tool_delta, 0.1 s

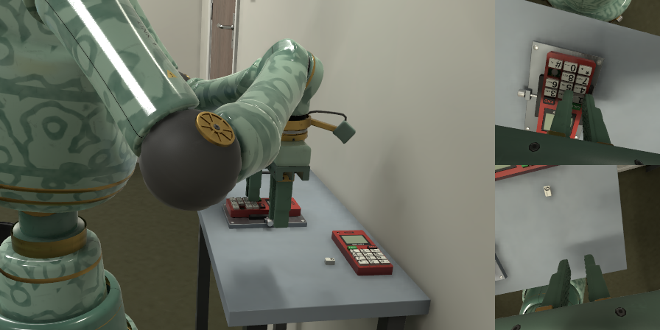R 65 317 740, 1 100 0, 19 -1 -98, 20. L 33 374 974, 0 100 0, -19 0 98, 14. Base. Camera 1196, 2 31 95, 100 -6 0

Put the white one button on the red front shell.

R500500500 L500500501500500499510 B500500500
